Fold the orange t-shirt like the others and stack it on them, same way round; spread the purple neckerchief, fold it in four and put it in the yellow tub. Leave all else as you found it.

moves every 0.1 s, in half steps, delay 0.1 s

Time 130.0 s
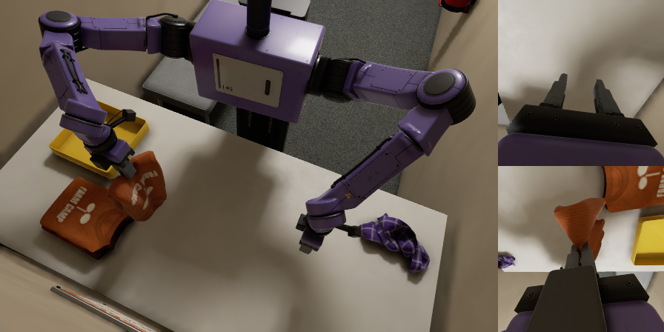C561 R424694353516598494410517540008e380649432 L544724318500600501459500409050e601627363

hold
hold
hold
hold
hold
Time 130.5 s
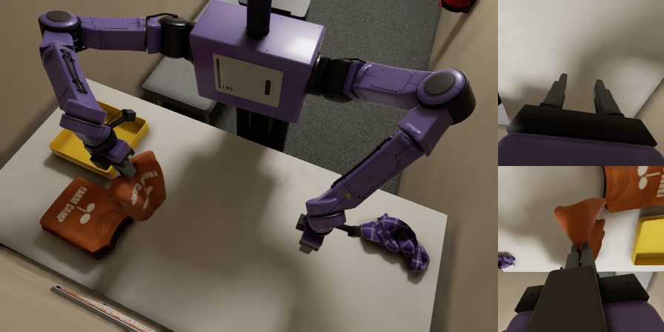C561 R424694353516598494410517540008e380649432 L544724318500600501459500409050e601627363

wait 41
R498500496
R494502488
R493504482498502498500
R491504480
R491504480e500510488
R489504478
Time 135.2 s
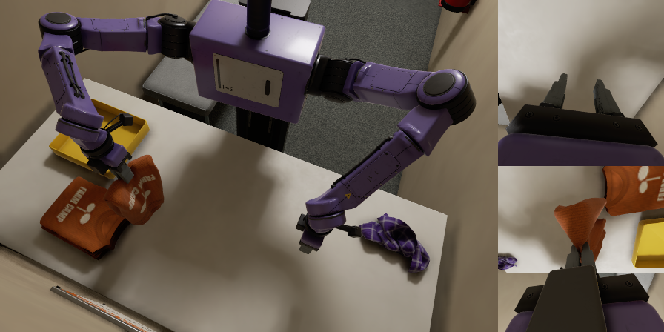C561 R423694349517598493411518541008e381649430 L544724318500600501459500409050e601627363

R487506476498500498500
R485508476
R485508474498502496500
R483510473
R481512471498502496500
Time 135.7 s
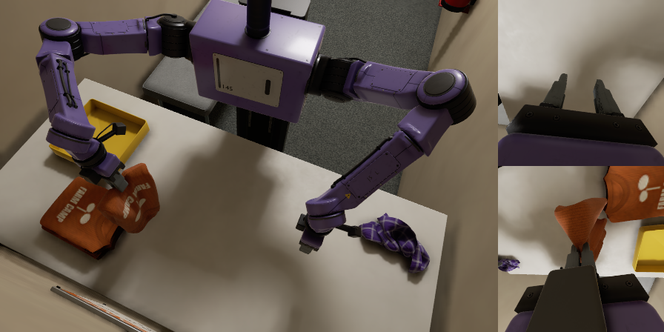C561 R420696344519598492411520541008e381650427 L544724318500600501459500409050e601626363

R479514471498500496500
R479518473498500494500
R477520475496502494500
R473524477496502494500
R471524481496502494500
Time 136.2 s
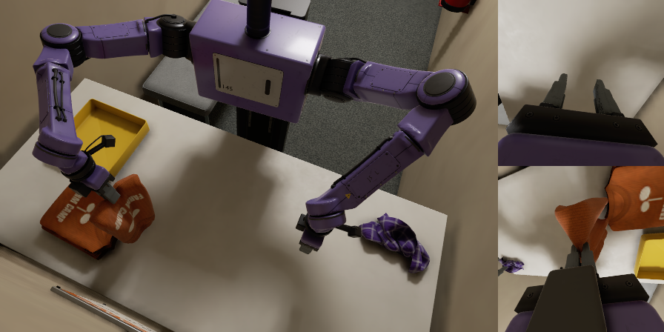C561 R414701337523597490413525542008e382653424 L544724318500600500459500409050e601626363

R468526491496500492500
R468526499496500490500e490528516
R464526507494500490500
R462522513494500490500
R459520517494500490500
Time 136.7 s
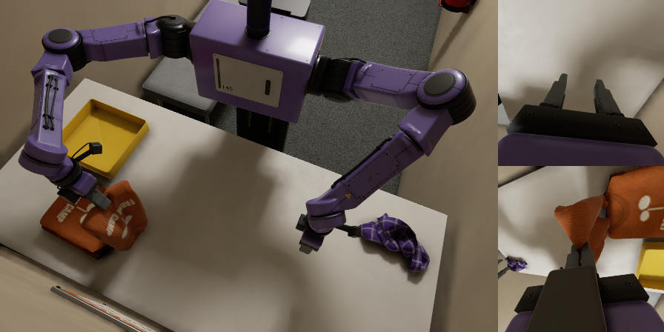C561 R406707337530594487415533541008e380658427 L544724318500600501459500409050e601627363

R459518517496500488500
R459518517496500488500
R457518517496500490500
R457518519496500490500
R455518521496500490500
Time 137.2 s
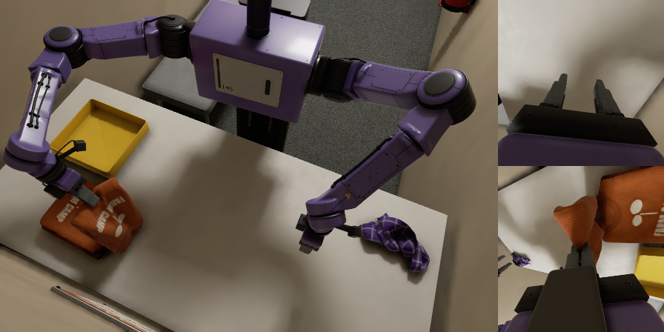C561 R397711340537591484418541539008e378661433 L544724318500600501459500409050e601627363

R457520521496500492500
R457520519496502492500
R459522517496500492500
R459524517496500492500
R459526517496500494500
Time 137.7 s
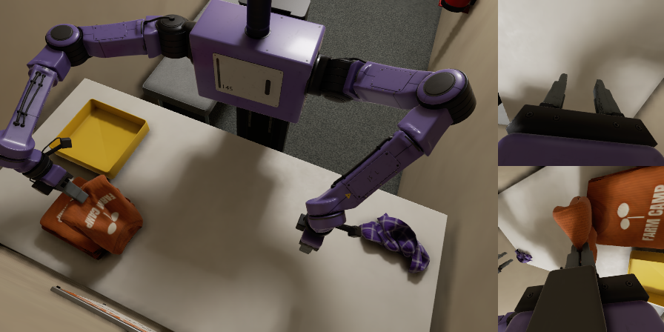C561 R387716345544588481421548538008e376664438 L544724318500600501459500409050e601627363

R461528517498500494500
R463528517498500494500e498518510
R466530515498500494500
R466530515496500494500
R468530515
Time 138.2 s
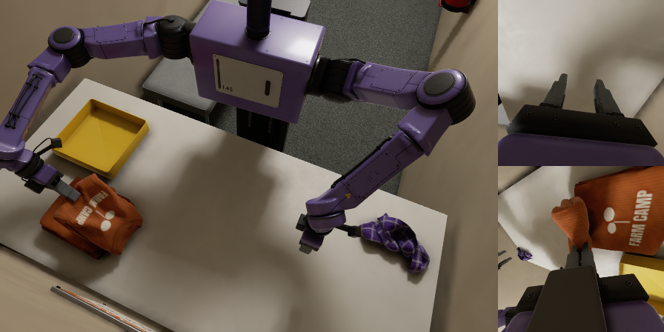C561 R377723349549585479424553537008e376668440 L544724318500600500459500409050e601627363

R470530515498500496500
R470530513
R472530513498500496500
R474530511498500496500
R476530513498500496500
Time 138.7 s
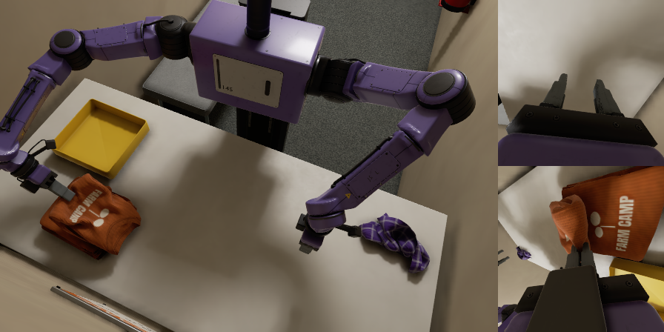C561 R371730352551583478425556536008e376669440 L544724318500600500459500409050e601627363

R478528511
R478528511498502498500
R480526509
R480524509498500498500
R482524509
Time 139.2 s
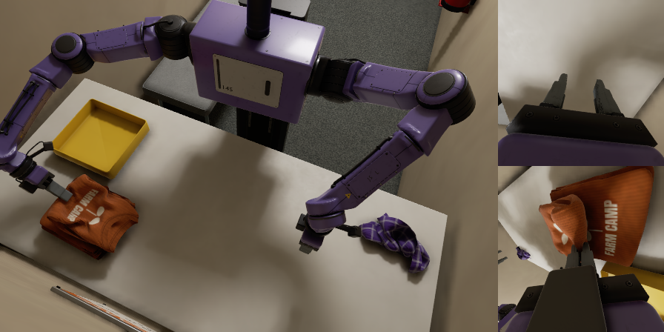C561 R365737355553581477427558536008e376672438 L544724318500600500459500409050e601627363

R482522509500500498500
R484522508
R486520508
R488518506
R488516506
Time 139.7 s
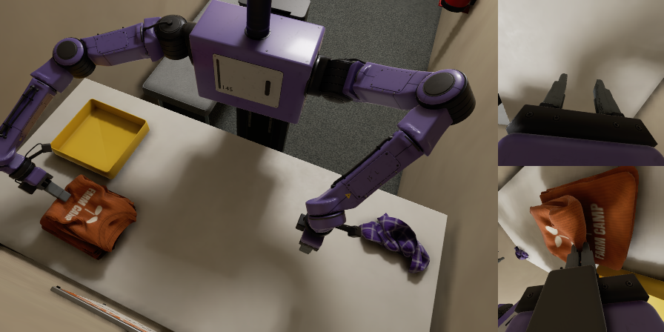C561 R362742356554581477427559536008e377674436 L544724318500600500459500409050e601627363

R490514504498500498500
R494508502
hold
R500500500
hold
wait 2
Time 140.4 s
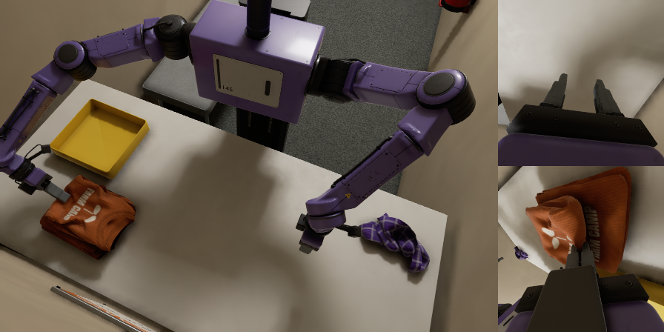C561 R360744357554580476428559535008e377676435 L544724318500600501459500409050e601627363

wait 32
R498500502498500498500
R494502504498502496500
R490504504496502494500
R488506506494502492500
R488506506490502490500
R486508506490504490500
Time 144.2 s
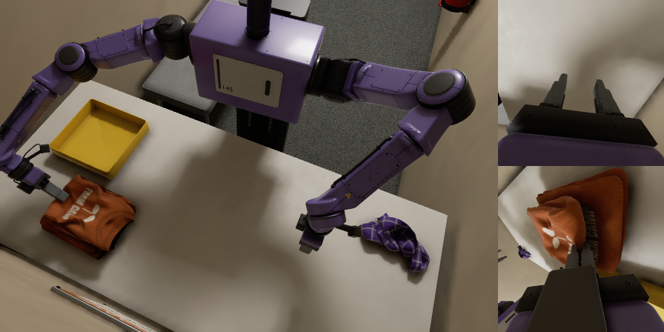C561 R358745358558577473431564534008e378677434 L544724318500600501459500409050e601627363

R486510508490504488500
R486510506490504488500
R486510506490504488500
R488510506490504488500
R488510506490504488500
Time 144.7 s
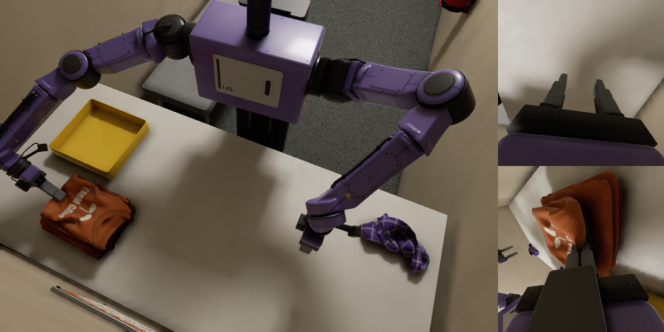C561 R355747359564569465438572531008e380683430 L544724318500600500459500409050e601627363

R492510506492504490500
R494508506494504492500e525530459
R496506504494502494500e529526455
hold
R500504502
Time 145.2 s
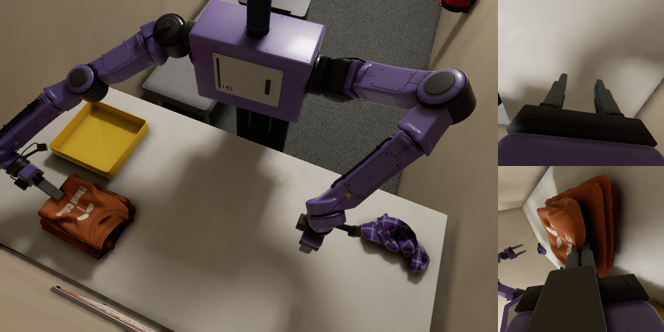C561 R353749360567562460445579528008e385689421 L544724318500600500459500409050e601626362

hold
hold
hold
hold
hold
hold
